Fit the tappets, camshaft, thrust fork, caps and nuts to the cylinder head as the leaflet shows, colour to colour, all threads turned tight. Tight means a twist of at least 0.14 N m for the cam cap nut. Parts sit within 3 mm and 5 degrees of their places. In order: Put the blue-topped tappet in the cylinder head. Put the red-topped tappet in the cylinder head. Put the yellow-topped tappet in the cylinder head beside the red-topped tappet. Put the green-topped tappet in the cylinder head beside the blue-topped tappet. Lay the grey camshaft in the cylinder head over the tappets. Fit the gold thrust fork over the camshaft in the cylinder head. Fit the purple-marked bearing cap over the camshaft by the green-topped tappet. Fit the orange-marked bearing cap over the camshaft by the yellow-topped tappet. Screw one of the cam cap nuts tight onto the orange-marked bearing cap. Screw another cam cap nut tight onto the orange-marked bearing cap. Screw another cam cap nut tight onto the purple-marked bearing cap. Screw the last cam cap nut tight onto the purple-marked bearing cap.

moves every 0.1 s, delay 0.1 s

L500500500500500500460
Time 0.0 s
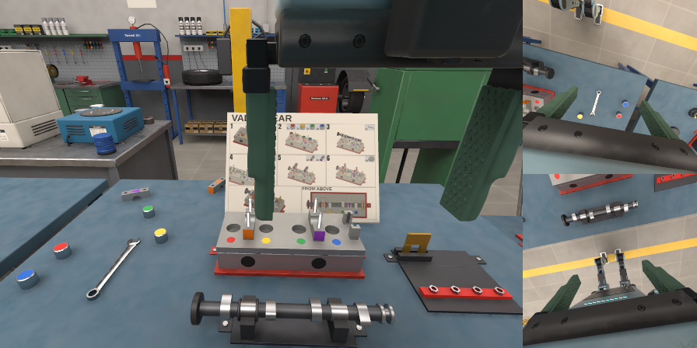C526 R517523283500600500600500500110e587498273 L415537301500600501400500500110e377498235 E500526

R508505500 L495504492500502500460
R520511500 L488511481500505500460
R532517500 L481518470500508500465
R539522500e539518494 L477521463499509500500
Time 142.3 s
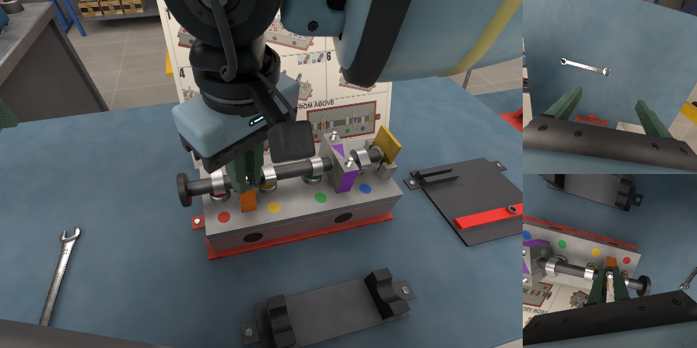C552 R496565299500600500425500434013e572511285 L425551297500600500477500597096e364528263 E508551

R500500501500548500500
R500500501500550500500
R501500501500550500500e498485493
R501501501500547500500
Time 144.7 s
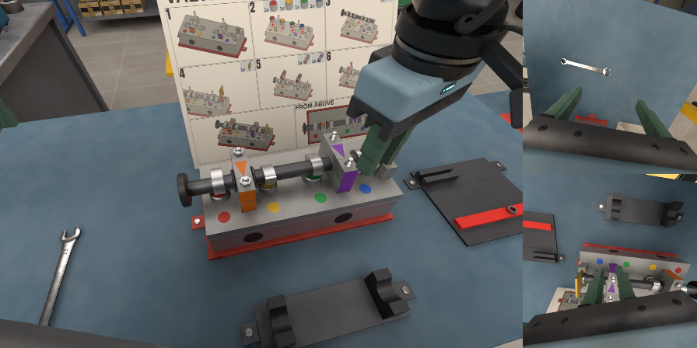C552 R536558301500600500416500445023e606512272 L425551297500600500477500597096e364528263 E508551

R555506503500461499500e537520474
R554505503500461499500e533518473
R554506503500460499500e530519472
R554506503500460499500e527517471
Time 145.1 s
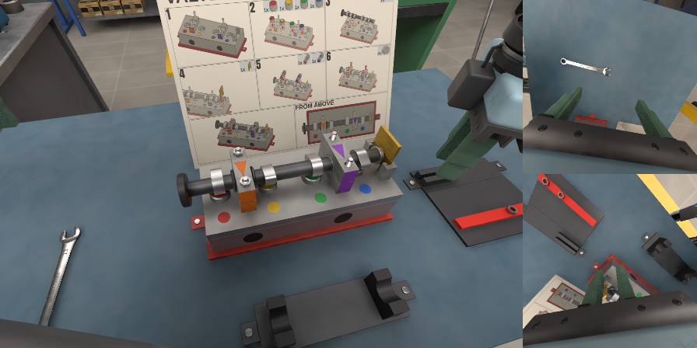C552 R562561302500600500467500406023e623520261 L425551297500600500477500597096e364528263 E508551

R555506503500460499500e523514471
R555506503500460500500
R554507503500460500500
R553509503500461499500
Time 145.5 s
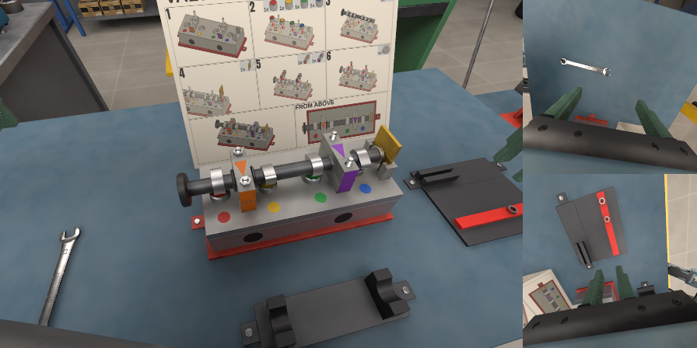C552 R586564303499600500525500403023e633527248 L425551297500600500477500597096e364528263 E508551

R550516503500464499500
R537530502500473499500
R522542501500483499500
R509543501500492499500e504511492
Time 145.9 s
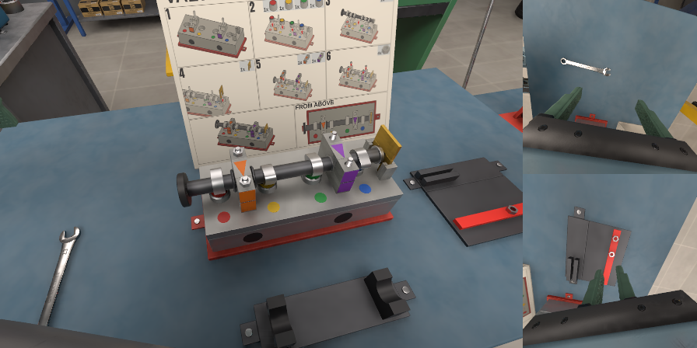C552 R605573304500600500565500424023e639534238 L425551297500600500477500597096e364528263 E508551

R502534500500497500500
R500519500
R500507500
hold
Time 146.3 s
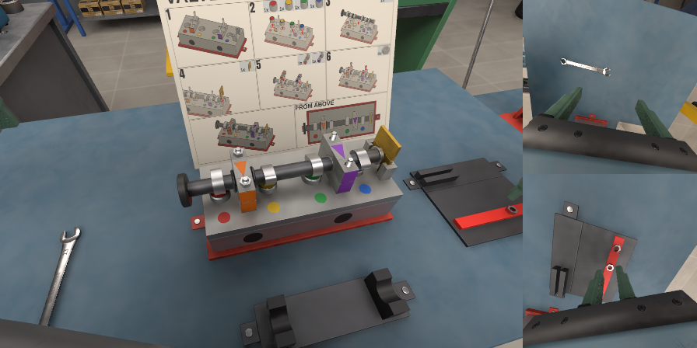C552 R606586304500600500569500428023e640538236 L425551297500600500477500597096e364528263 E508551

R499500500
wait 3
R500507499
R500514499500501500500
R500515499
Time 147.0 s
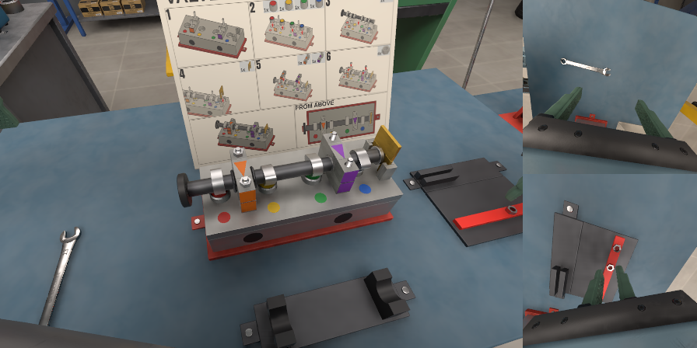C552 R606587304500600500569500427023e640538236 L425551297500600500477500597096e364528263 E508551

R500511500
R500507500
hold
hold
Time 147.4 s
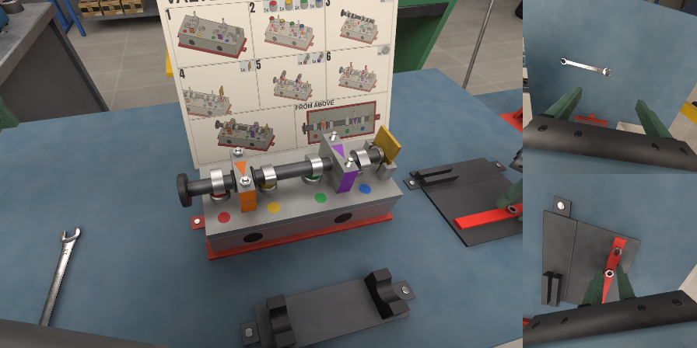C552 R606592304500600500568500427023e640540235 L425551297500600500477500597096e364528263 E508551

hold
R500499500500500500477
hold
hold
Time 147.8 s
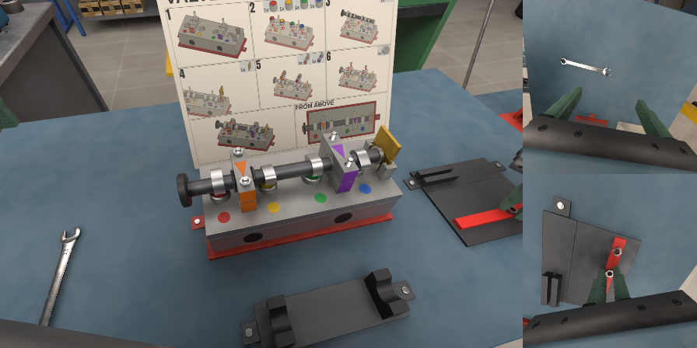C552 R606592304500600500568500427013e640540235 L425551297500600500477500597096e364528263 E508551

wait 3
R492488502500495500500
R482476504500489500500
R469471506500482500500
R460472508500476500500e488487527
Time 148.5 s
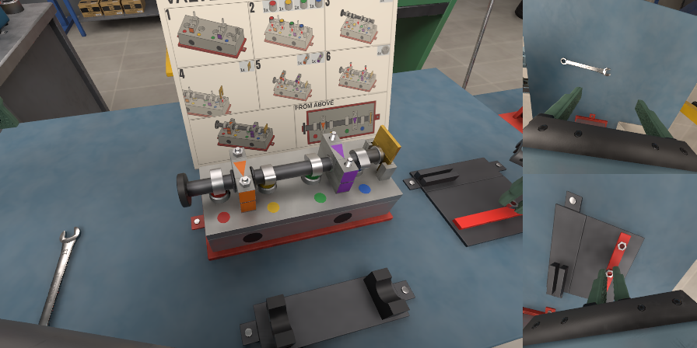C552 R604588305500600500572500430013e639539238 L425551297500600500477500597096e364528263 E508551

R456472509500473500500e484484532
R455472509500473500500
R454473509500473500500
R455473510500473500500
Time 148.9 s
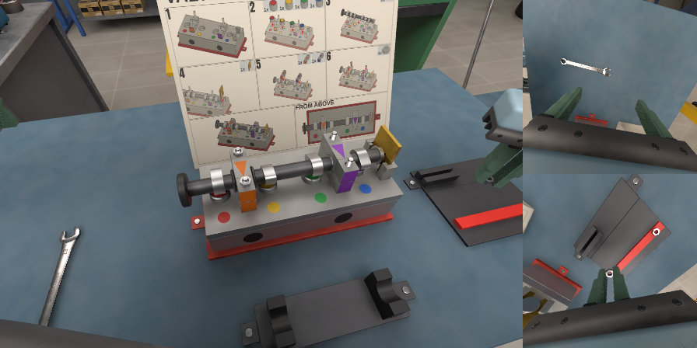C552 R584574308500600500594500465013e633533250 L425551297500600500477500597096e364528263 E508551

R455472510500473500500
R455472509500473500500e472483529
R454473509500473500500e468480528
R455473509500473500500e466474524
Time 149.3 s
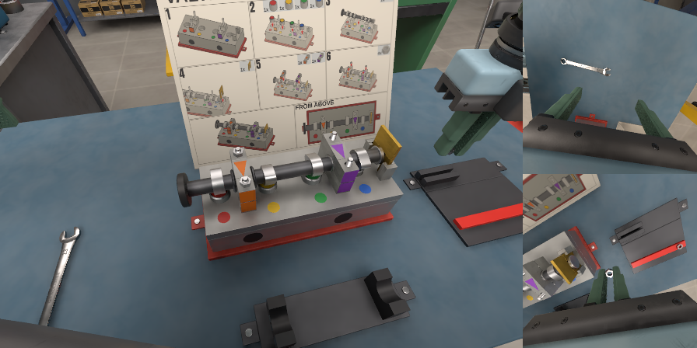C552 R567564312500600500600500500013e621526264 L425551297500600500477500597096e364527263 E508551

R455473510500472500500e464475522
R455472510500472500500e462479521
R454474510500473500500
R455480509501474500500
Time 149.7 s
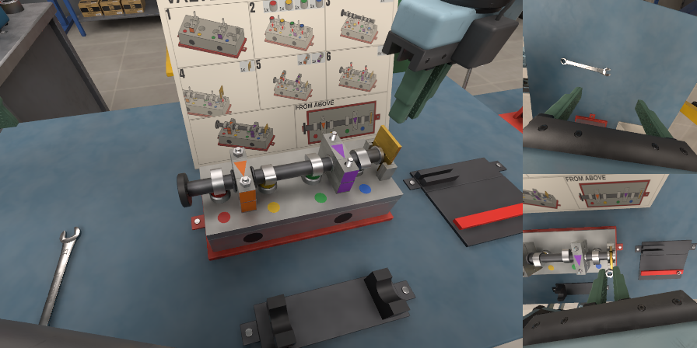C552 R547552316500600500591500540013e605516274 L425551297500600500477500597096e364528263 E508551

R464504507501478500500
R475527505500484500500
R488537503500492501500
R496533501
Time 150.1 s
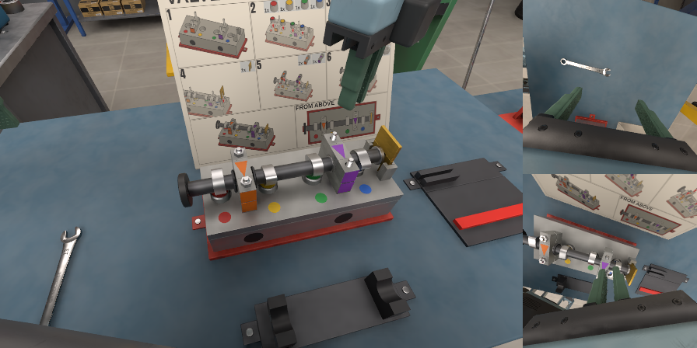C552 R529551320501600500570500571013e592517281 L425551297500600500477500597096e364528263 E508551

R500519500
R500507500500500500500
hold
hold
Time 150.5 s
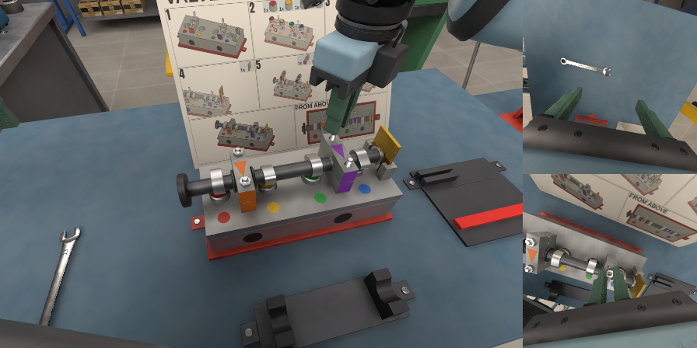C552 R528560320500600500569500573013e593522283 L425551297500600500477500597096e364528263 E508551

hold
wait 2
R501504499
R502508499
R501510500e503502499
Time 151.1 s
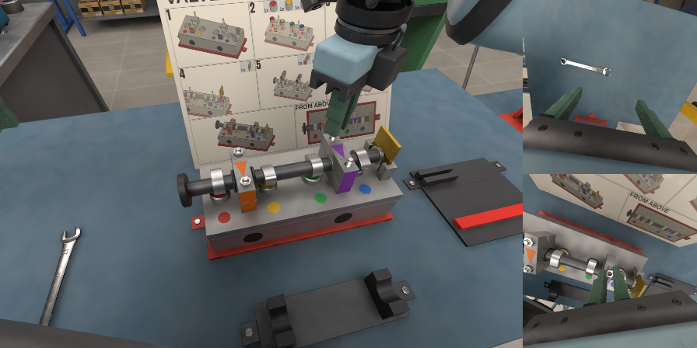C552 R528561320500600500569500573013e593522283 L425551297500600500477500597096e364528263 E508551

R500508500
R500505500
hold
hold
R501502500500524500500
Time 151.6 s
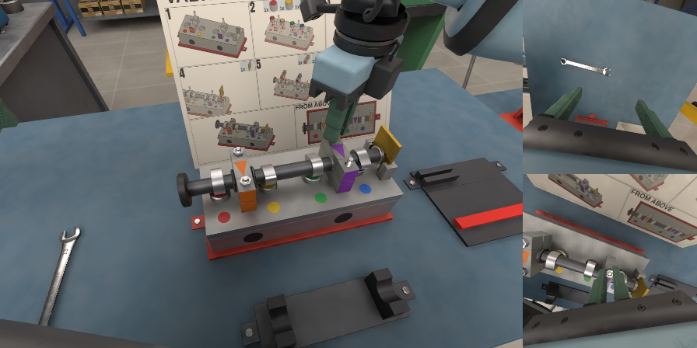C552 R529564320500600500569500573013e594523282 L425551297500600500477500597096e364528263 E508551

R501502500500549500500
R501502500500559500500e500492498
R501502500500560500500
R501502500500560500500
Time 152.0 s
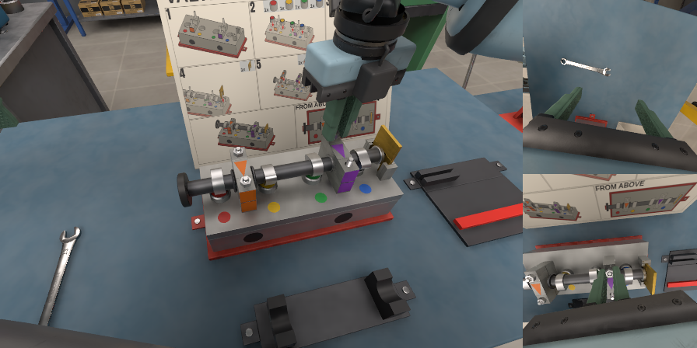C552 R529564320500600500594500535013e594521282 L425551297500600500477500597096e364528263 E508551

R501502500500560500500e501492497
R501502500500560501500
R501502500500560500500
R501502500499560500500e499490497
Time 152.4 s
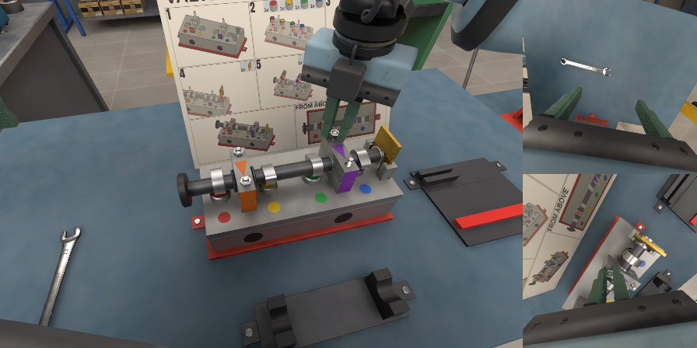C552 R528564320500600500587500450013e594517281 L425551297500600500477500597096e364528263 E508551

R501502500499560500500
R501502500500560500500
R502502500500560500500
R502502500500560500500e499489496
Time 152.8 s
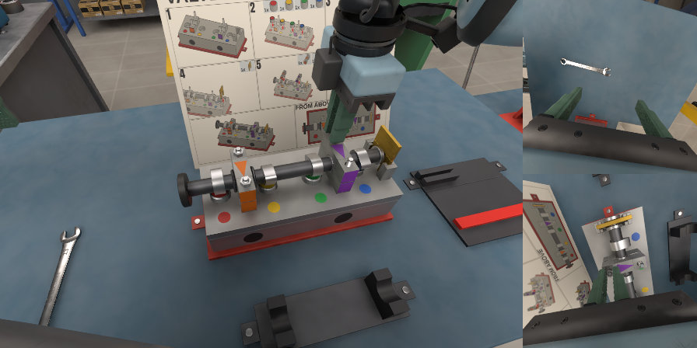C552 R528564320500600500517500401013e593514280 L425551297500600500477500597096e364528263 E508551

R502502500500560500500
R502502500499560500500
R502502500499560500500e498488495
R502502500500560500500
